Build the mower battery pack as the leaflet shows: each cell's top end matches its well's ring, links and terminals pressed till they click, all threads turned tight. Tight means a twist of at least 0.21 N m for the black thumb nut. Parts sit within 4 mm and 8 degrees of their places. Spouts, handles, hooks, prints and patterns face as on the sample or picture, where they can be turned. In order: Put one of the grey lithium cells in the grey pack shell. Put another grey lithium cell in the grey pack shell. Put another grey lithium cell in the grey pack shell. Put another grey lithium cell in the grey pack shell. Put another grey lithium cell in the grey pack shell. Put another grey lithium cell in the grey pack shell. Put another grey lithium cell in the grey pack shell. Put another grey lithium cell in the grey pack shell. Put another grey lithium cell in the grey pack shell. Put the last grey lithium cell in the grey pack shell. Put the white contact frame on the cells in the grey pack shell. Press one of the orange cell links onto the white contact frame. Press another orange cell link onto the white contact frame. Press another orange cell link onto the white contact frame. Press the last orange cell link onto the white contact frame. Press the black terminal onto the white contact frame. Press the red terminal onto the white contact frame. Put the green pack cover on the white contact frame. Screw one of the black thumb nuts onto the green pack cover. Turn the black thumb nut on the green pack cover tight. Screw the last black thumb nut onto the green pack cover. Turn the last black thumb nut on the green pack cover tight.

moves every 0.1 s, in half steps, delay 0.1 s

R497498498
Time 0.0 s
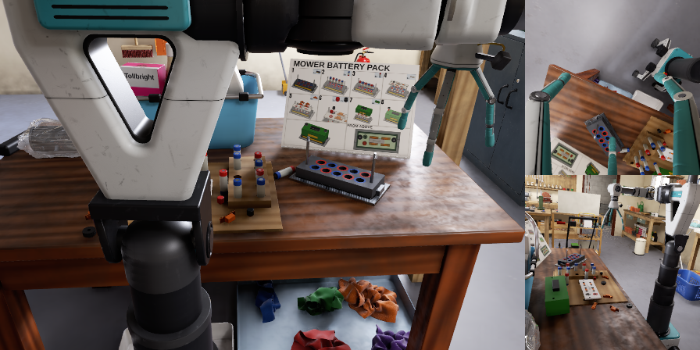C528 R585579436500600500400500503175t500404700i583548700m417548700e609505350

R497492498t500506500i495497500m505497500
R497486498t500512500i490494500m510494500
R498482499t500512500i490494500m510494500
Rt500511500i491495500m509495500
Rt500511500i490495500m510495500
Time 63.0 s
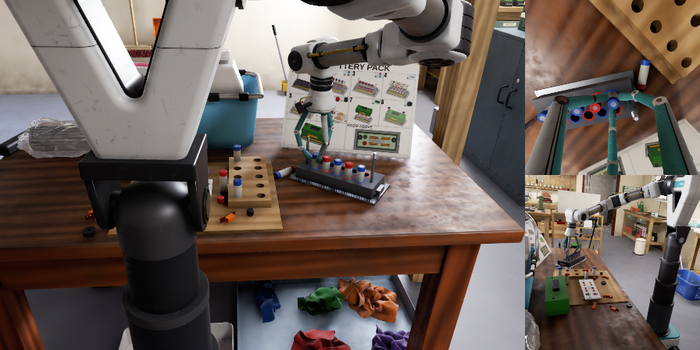C528 R538627519500600504476496597022t500484698i516509698m485509699e574528435

R498488496t500497501i502501500
R498474496t500498501i502501500m498501500e505486503
R498452499t500498501i501501501e511476502
R498430499i501501501e515466502
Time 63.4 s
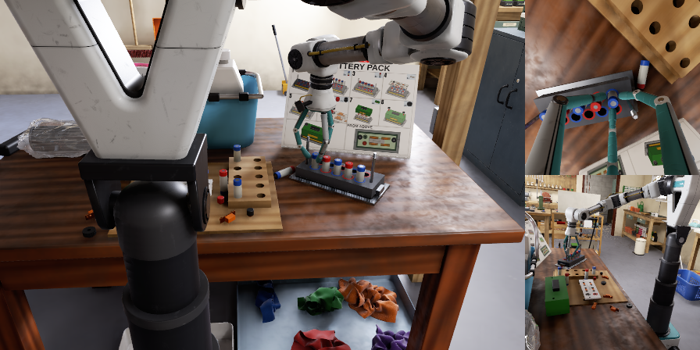C528 R538625519500600504476496597029t500480699i518510699m482511699e574528435

R485414494
R462402485t500499500
R430418473497498501500
R396454460
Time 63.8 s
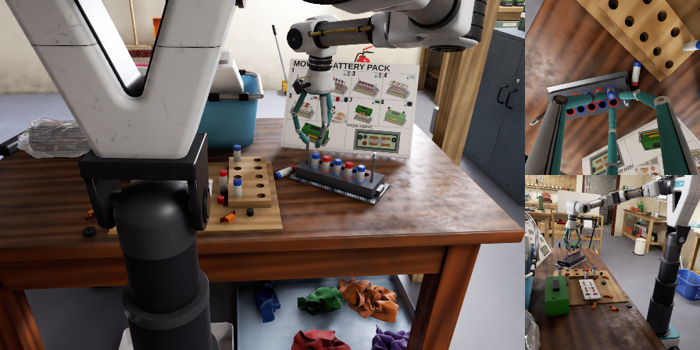C528 R535612518500600504476496597030t500478699i519511700m481511699e577522435

R371494452496496500500
R355518447e456524527
R351526445e449528531
R351528445498498499500e442530531
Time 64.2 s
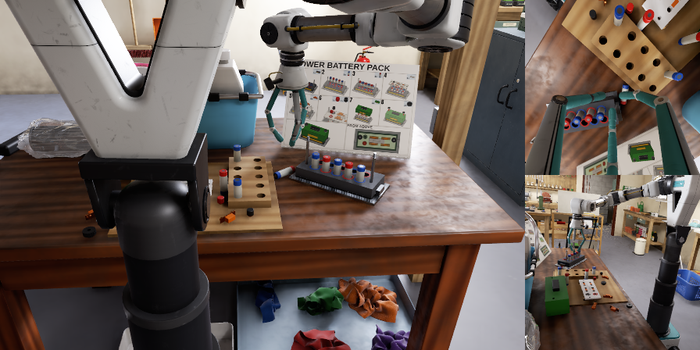C528 R515611511500600502475498597030t500478699i519511700m481511699e573523438

R351530445497496501500e435534531
R353530446e429536530
R359530447497496501500e427536529
R371530452e427534525
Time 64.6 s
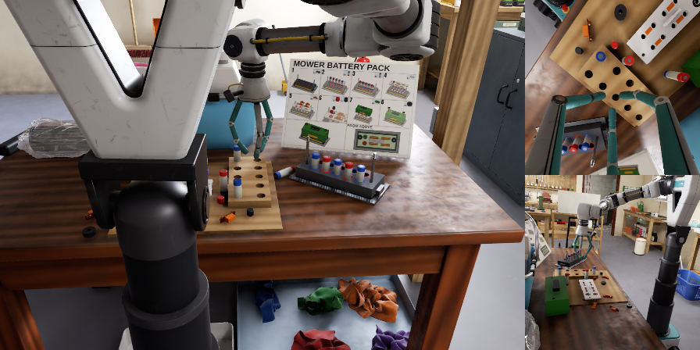C528 R492616502500600501473499596030t500478699i519511700m481511699e563528443

R396530460
R428530472
R459526483
hold
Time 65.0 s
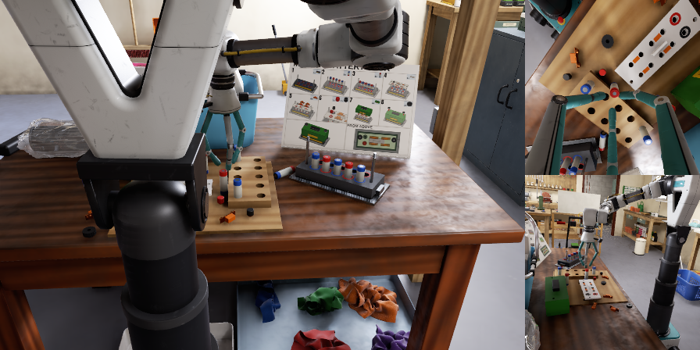C528 R476621496500600500472500596030t500478699i519511700m481511699e552533447

hold
hold
hold
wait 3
R498510499
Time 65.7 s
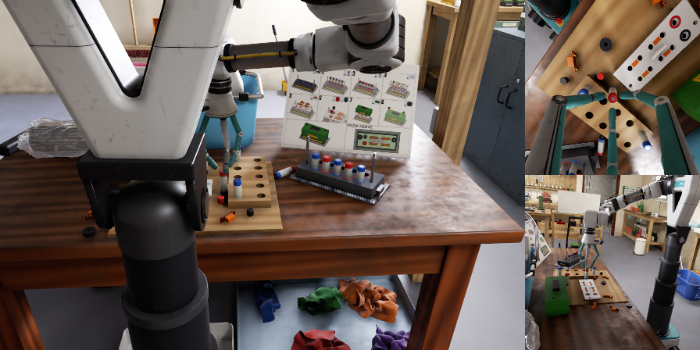C528 R475623496500600501472499596030t500478699i519511700m481511699e551534447

R498520499
R498530499498500499500
R497528498
R497520498
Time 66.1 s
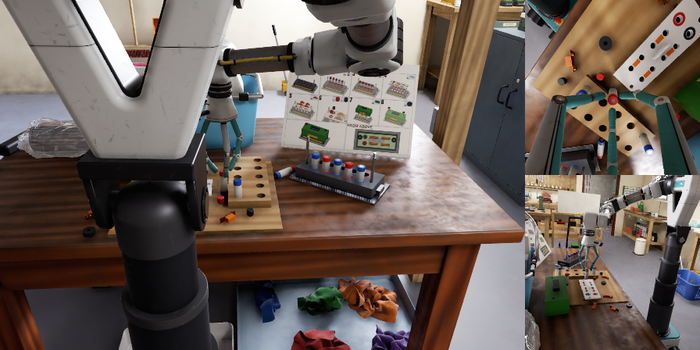C528 R475626496500600500472500596030t500478699i519511700m481511699e550536446

hold
hold
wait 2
Rt500504500i496497500m503498500
hold
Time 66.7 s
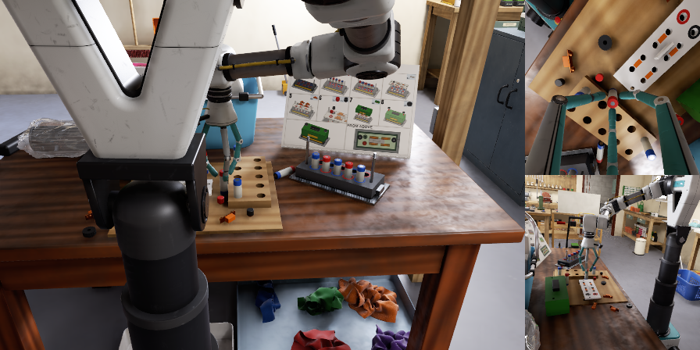C528 R474628496500600500472500596030t500478699i519511700m481511699e549537446

Rt500504501i495497500m503498501
Rt500504501i495498500m503498501
Rt500505500i495498500m504498500
Rt500507500i495497500m505497500
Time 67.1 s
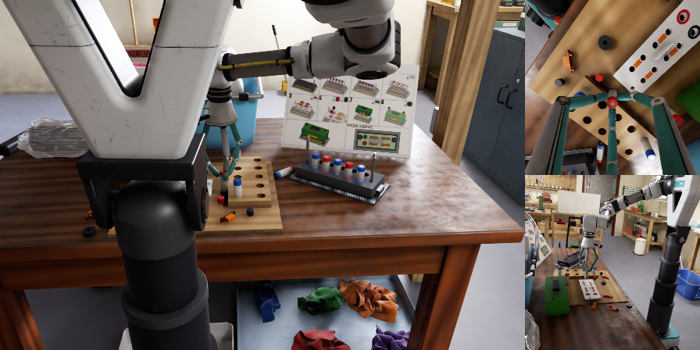C528 R474628496500600500472500596020t500483700i513508700m485508700e549537446

Rt500505498i495497498m506497498
Rt500512495i485491493m516491493
Rt500519492i476486488m525486488
Rt500521492i474485487m527484487
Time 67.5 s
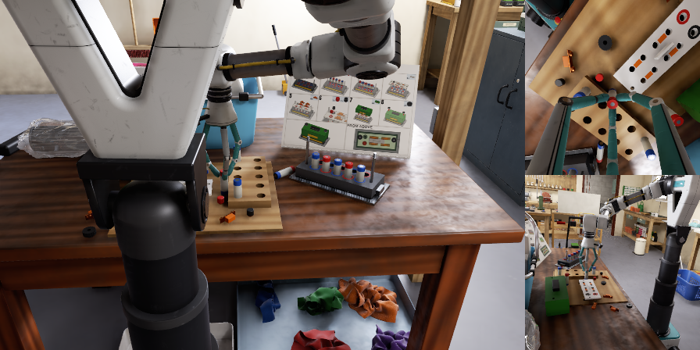C528 R474628496500600500472500596016t500486700i512507700m486508700e549537446

hold
hold
R498480499
R503460499
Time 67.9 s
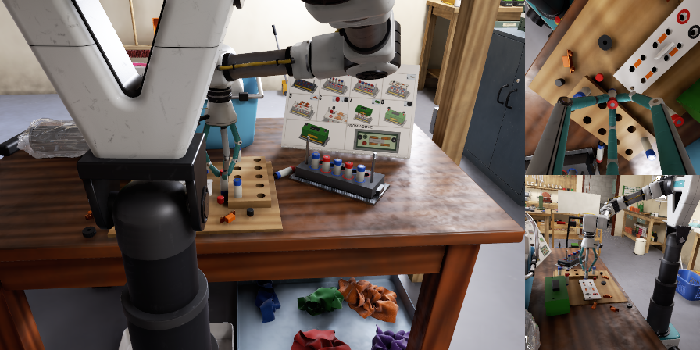C528 R474628496500600500472500596014t500487699i511507699m487508699e549537446

R522436502500498500500
R551424504500496500500
R592430510500492500500e579450484
R625444516500488500500
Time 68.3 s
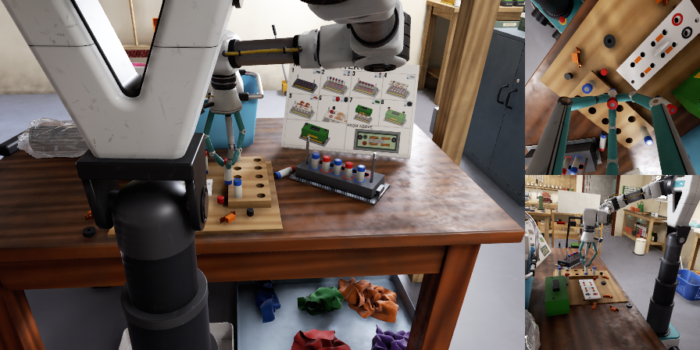C528 R479619497500600500471500596014t500487699i511506699m487508699e553534446

R648458517500486500500
R657466518500486500500
R658466519500488500500
R658468519498488499500t500519493i474487488e583460447
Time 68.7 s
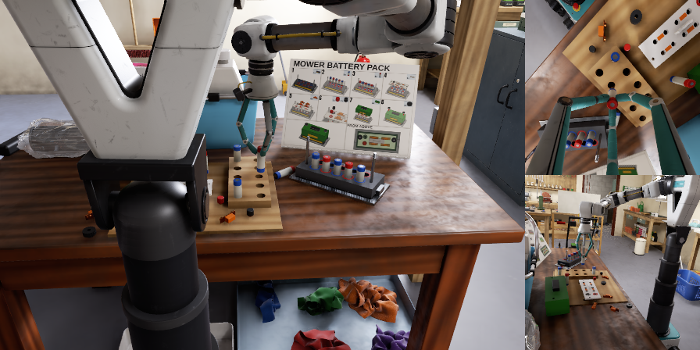C528 R502612500500600500464500593014t500487699i511506699m487508699e568526440

R658468519498488499500e574458449
R657468518499486497500e568460447
R658468519501486498500e563462449
R658468516501486498500e556462452
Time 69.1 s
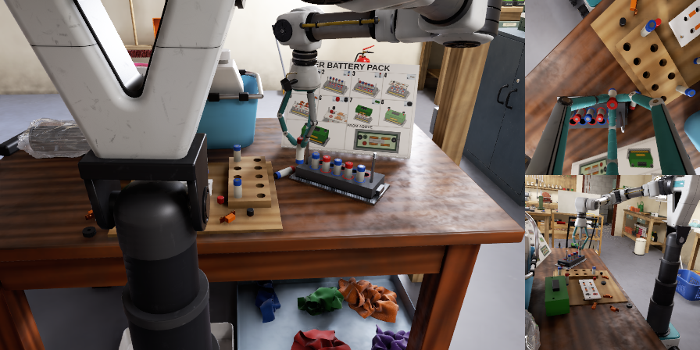C528 R528608503500600500457500590014t500487699i511507699m487507699e581520432

R659468517500488500500
R658470519500488500500
R654484519499486497500
R643506517499486497500
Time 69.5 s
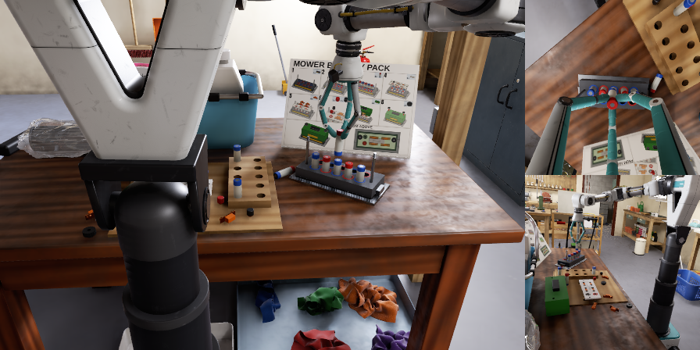C528 R554603506500600500451500587014t500487699i511507699m487507699e590514424

R605546511
R562578504
R526586499
R507570500
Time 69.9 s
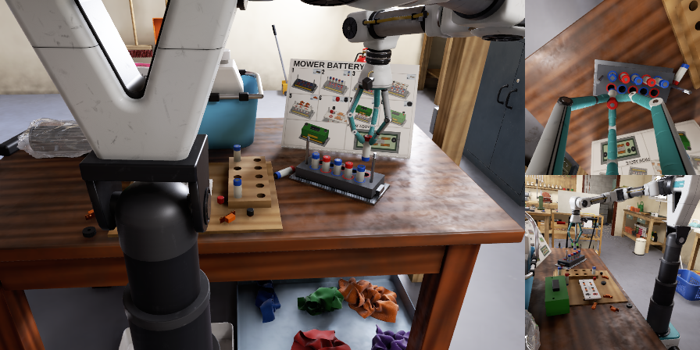C528 R571611508500600499446501584014t500487699i511507699m486507699e591515421

R499542497
hold
R498504496
R498498499502500501500m528486487
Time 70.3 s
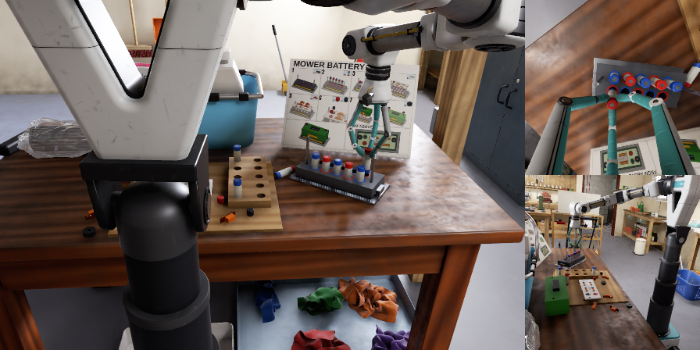C528 R572619508501600499446501584014t500487699i511507699m486507699e590519422

R498496499
hold
hold
R494498494504500498500e504492498
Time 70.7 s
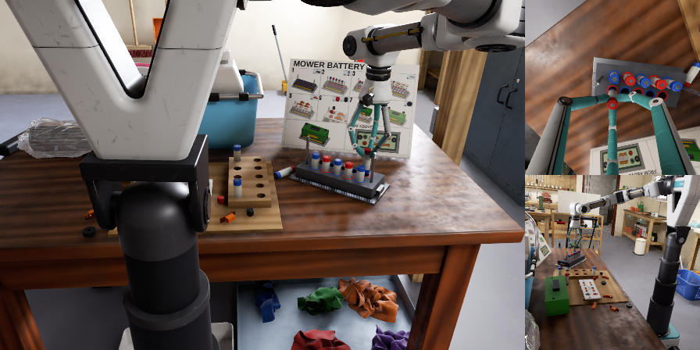C528 R572619508500600500446500584014t500487699i511507699m487508699e590519422

R493500491508500495500e509494489
hold
hold
hold
